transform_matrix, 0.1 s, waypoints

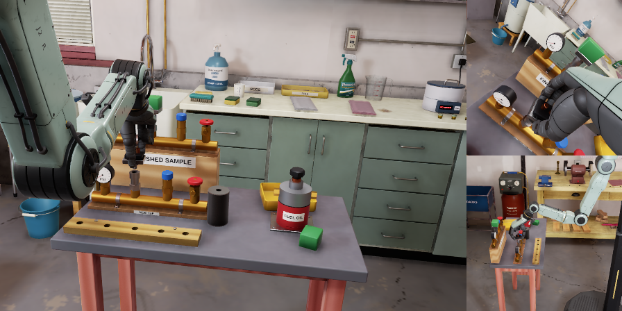R 620 215 151, -1 0 -100, 91 41 -1, 38, tips 19 26 149, 31 83 150, 8 83 150, -14 51 68. Base. Camera -210 -403 530, 87 35 -34, 39 -92 5
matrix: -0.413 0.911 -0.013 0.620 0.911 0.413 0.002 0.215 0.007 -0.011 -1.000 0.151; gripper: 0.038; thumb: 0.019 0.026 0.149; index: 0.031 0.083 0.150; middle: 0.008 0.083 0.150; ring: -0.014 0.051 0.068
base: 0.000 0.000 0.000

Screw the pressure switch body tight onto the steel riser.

matrix: -0.410 0.912 -0.004 0.619 0.912 0.410 0.002 0.215 0.003 -0.002 -1.000 0.147; gripper: 0.024; thumb: 0.023 0.065 0.135; index: 0.029 0.063 0.144; middle: 0.007 0.064 0.142; ring: -0.014 0.050 0.068
